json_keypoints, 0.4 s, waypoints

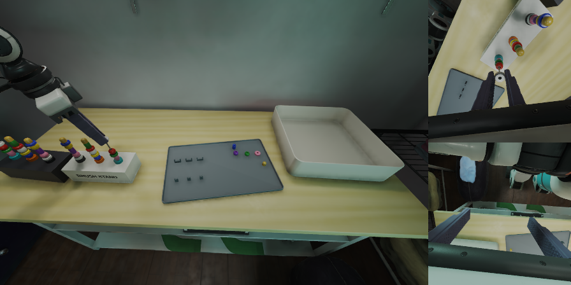R 201 -280 355, 0 0 -100, 0 100 0, 128. L 457 386 187, 15 -14 -98, 66 75 0, 22. Base. Camera 152 9 501, 71 8 -70, 11 -99 0
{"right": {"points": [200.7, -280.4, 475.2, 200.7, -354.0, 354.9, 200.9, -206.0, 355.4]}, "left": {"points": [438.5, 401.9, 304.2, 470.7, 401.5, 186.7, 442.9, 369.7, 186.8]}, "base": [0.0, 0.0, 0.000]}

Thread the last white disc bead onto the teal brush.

{"right": {"points": [200.2, -279.9, 475.1, 200.3, -353.5, 354.8, 200.6, -205.5, 355.3]}, "left": {"points": [438.2, 401.3, 275.0, 463.2, 393.0, 157.5, 449.9, 377.9, 157.5]}, "base": [-0.5, 0.0, 0.000]}
